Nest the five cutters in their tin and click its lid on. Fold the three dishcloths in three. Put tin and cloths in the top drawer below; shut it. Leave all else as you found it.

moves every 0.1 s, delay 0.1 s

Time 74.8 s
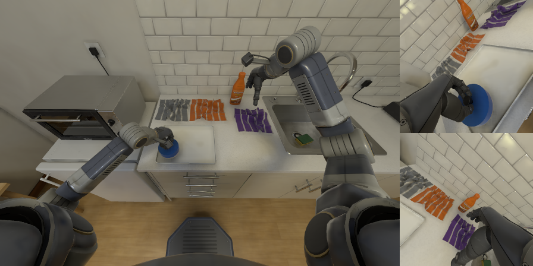C551 R553580370500600500500500600096t515488623i521606624m504606625r487607622l472604602e599576301 L460636343500600500466500406016t515469624i524439625m506438625r490457556l478459551e395605268 E500552

L500505499
L500507498
L500506498
L500503499
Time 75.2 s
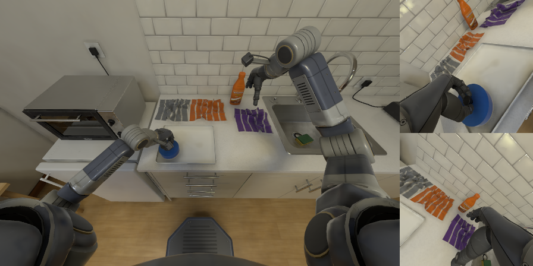C551 R553580370500600500500500600096t515488623i521606624m504606625r487607622l472604602e599576301 L460638343500600500466500406016t515469624i524439625m506438625r490457556l478459551e395606266 E500552

L500501499
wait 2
L500500499t502484495i499508498m500508497
Lt500495499i500503499m500503499
Lt500501500i500499500m500499500
Lt500502500i500498500m500498500
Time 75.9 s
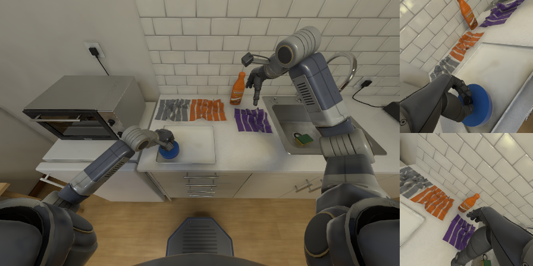C551 R553580370500600500500500600096t515488623i521606624m504606625r487607622l472604602e599576301 L460639343500600500466500406018t515471624i524438625m506438625r490457556l478459551e395607266 E500552

Lt500503500i499497500m500497500
Lt500504500i500496500m500496500
Lt500510500i500489500m500489500r500502504l500500503
Lt500508500i500490500l500501503
Lr500502507l501502506
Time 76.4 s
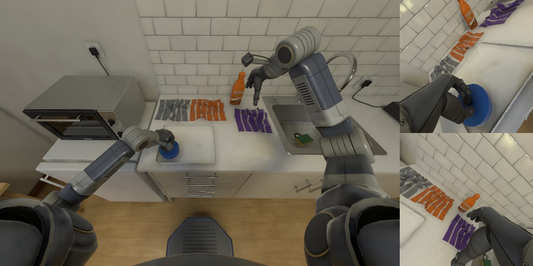C551 R553580370500600500500500600096t515488623i521606624m504606625r487607622l472604602e599576301 L460640343500600500466500406029t515476624i524432625m506432625r490457556l478459551e395607266 E500552

Li500497500r500500504l500501504
Lr500500504l500500503
Ll500500502
Lr500500502
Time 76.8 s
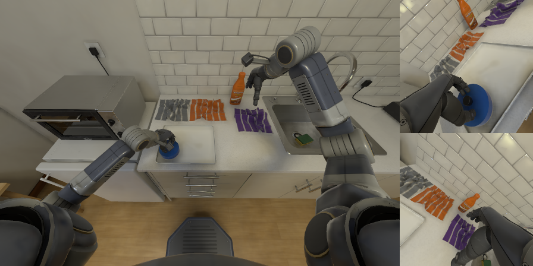C551 R553580370500600500500500600096t515488623i521606624m504606625r487607622l472604602e599576301 L460640343500600500466500406041t515481624i524425625m506425625r490459563l478460557e395607266 E500552

Lr500500502
Ll501500501
Lr500501501
Ll500500501
L500498499
L500493499
L500487499
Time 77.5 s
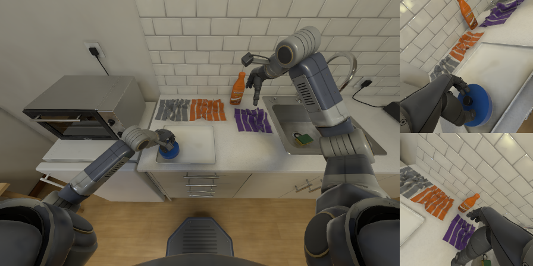C551 R553580370500600500500500600096t515488623i521606624m504606625r487607622l472604602e599576301 L460639343500600500466500406042t515482624i524425625m506425625r490460566l478461559e395607266 E500552

L500479499
L500472499
L500469499e494484517
L501469499e494483517
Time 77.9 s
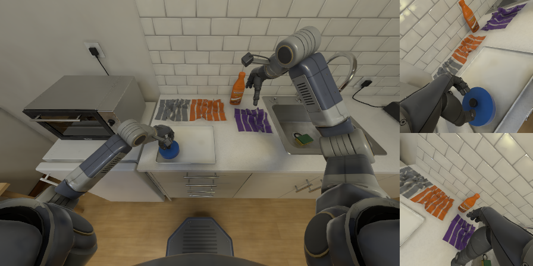C551 R553580370500600500500500600096t515488623i521606624m504606625r487607622l472604602e599576301 L460631343500600500466500406042t515482624i524425625m506425625r490460566l478461559e394604270 E500552

L500476499
L500484498
L500492498
hold
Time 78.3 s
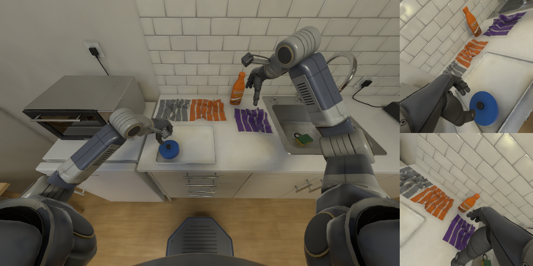C551 R553580370500600500500500600096t515488623i521606624m504606625r487607622l472604602e599576301 L460620343500600500466500406042t515482624i524425625m506425625r490460566l478461559e392598275 E500552

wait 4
L500500500
hold
hold
hold
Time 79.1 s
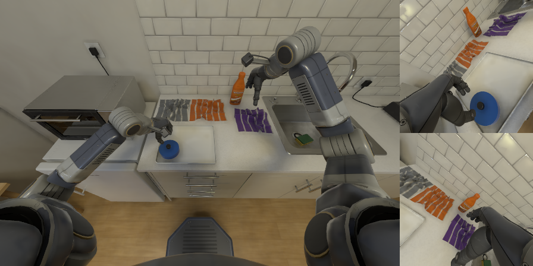C551 R553580370500600500500500600096t515488623i521606624m504606625r487607622l472604602e599576301 L460620343500600500466500406042t515482624i524425625m506425625r490460566l478461559e392598275 E500552

B500497500
B500489500
B499478500
B498467500
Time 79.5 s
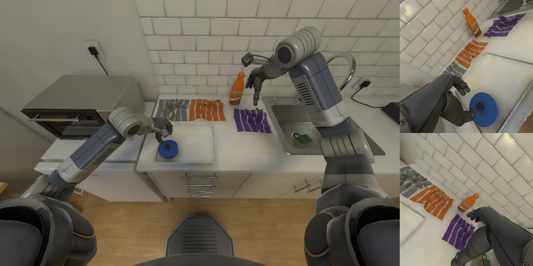C551 R553580370500600500500500600096t515488623i521606624m504606625r487607622l472604602e601576301 L461620344500600500466500406042t515482624i524425625m506425625r490460566l478461559e394598275 E500552

B498457500
B498449500
B498443500
B498441500
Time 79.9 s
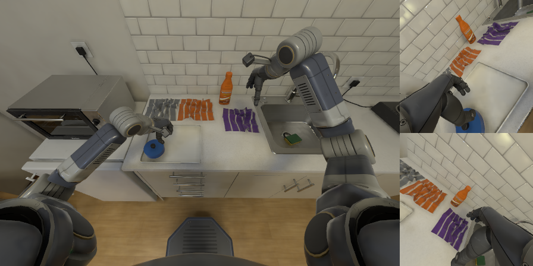C551 R554580370500600500500500600096t515488623i521606624m504606625r487607622l472604602e600576301 L461620343500600500466500406042t515482624i524425625m506425625r490460566l478461559e393598276 E500552

L499500499 B498440501
B497442501
B497446500
B498452499
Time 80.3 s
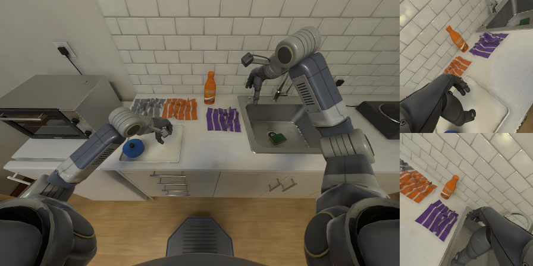C551 R553580370500600500500500600096t515488623i521606624m504606625r487607622l472604602e596576301 L460620343500600500466500406042t515482624i524425625m506425625r490460566l478461559e389598275 E500552

B499459500
B499468500
B499479500
B499491500
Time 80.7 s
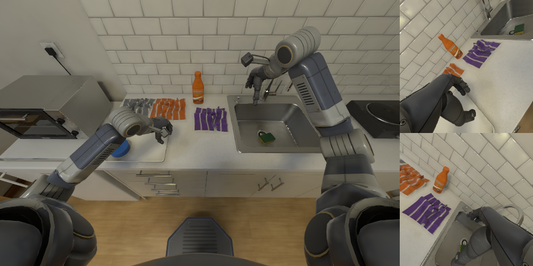C551 R552581370500600500500500600096t515488623i521606624m504606625r487607622l472604602e596576301 L459620343499600500466500406042t515482624i524425625m506425625r490460566l478461559e389598275 E500552

hold
hold
hold
hold
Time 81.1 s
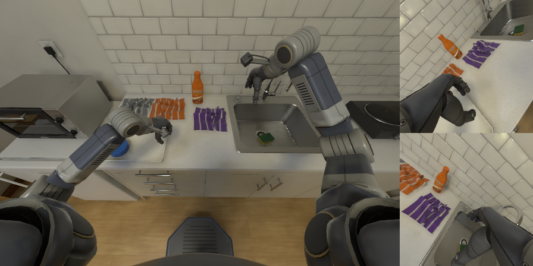C551 R553580370500600500499500600096t515488623i521606624m504606625r487607622l472604602e599576301 L460620343500600500466500406042t515482624i524425625m506425625r490460566l478461559e392598275 E500552

hold
hold
hold
hold
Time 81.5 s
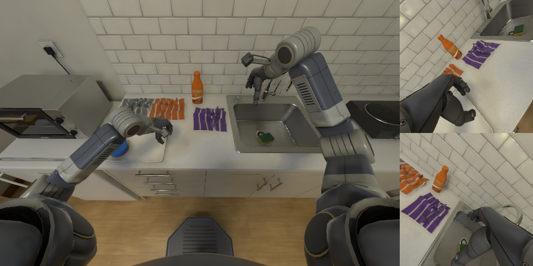C551 R553580370500600500500500600096t515488623i521606624m504606625r487607622l472604602e599576301 L460620343500600500466500406042t515482624i524425625m506425625r490460566l478461559e392598275 E500552

hold
hold
Ri501500500m501500500r500484501l500495502
Ri502500500r500456492l502471507
